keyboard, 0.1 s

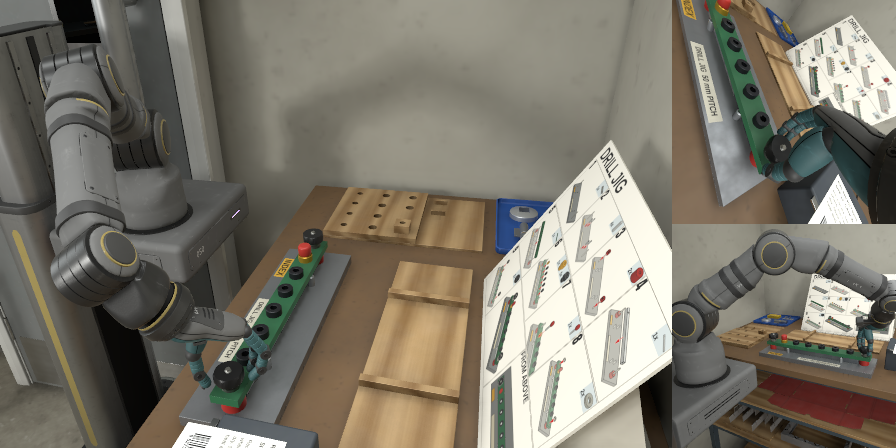R -148 464 481, 0 100 0, 95 0 30, 44, tips 12 11 104, 20 67 106, 5 67 105. Base. Camera 534, -2 48 88, 100 4 0

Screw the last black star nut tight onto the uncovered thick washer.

> x2 thumb 0 2 0 index 0 -1 0 middle 0 -2 0
